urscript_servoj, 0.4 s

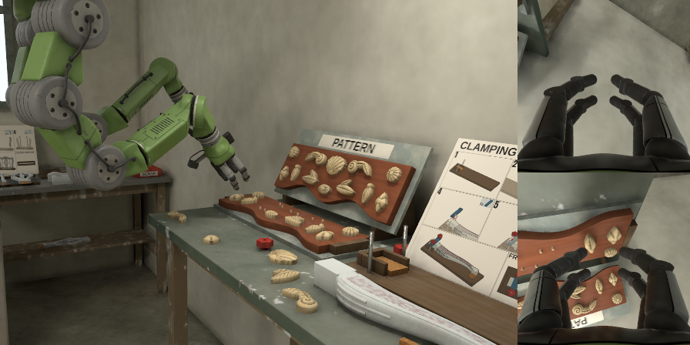R joints -22 -21 46 92 27 -93 -39, 541 -17 109, 60 22 -77, -5 97 24, 45, tips 19 -31 147, 18 30 146, -18 30 146, -18 -30 146. L joints 11 -15 62 83 37 -114 -40, 584 299 206, 59 12 -79, -37 92 -13, 19, tips 19 17 147, 18 -18 147, -18 -18 147, -18 17 147. Torso joints 751. Base. Camera -111 -1268 371, 50 85 -17, 87 -50 2
servoj([-0.3814, -0.3587, 0.8018, 1.6085, 0.4665, -1.6192, -0.6735]) # right
rq_move(165) # right
set_thumb([0.019, -0.031, 0.147]) # right
set_index([0.018, 0.030, 0.146]) # right
set_middle([-0.018, 0.030, 0.146]) # right
set_ring([-0.018, -0.030, 0.146]) # right
servoj([0.1992, -0.2536, 1.0737, 1.4560, 0.6536, -1.9859, -0.6927]) # left
rq_move(216) # left
set_thumb([0.019, 0.017, 0.147]) # left
set_index([0.018, -0.018, 0.147]) # left
set_middle([-0.018, -0.018, 0.147]) # left
set_ring([-0.018, 0.017, 0.147]) # left
set_torso([0.751])
set_base([0.000, 0.000, 0.0000])

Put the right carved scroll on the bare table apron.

servoj([-0.4372, -0.4385, 1.0050, 1.5177, 0.6398, -1.9659, 0.0368]) # right
rq_move(159) # right
set_index([0.018, 0.031, 0.146]) # right
set_middle([-0.018, 0.032, 0.146]) # right
set_ring([-0.018, -0.032, 0.147]) # right
servoj([0.1982, -0.2495, 1.0702, 1.4521, 0.6508, -1.9824, -0.6940]) # left
rq_move(215) # left
set_thumb([0.019, 0.018, 0.148]) # left
set_middle([-0.018, -0.017, 0.147]) # left
set_base([0.000, 0.000, 0.0003])
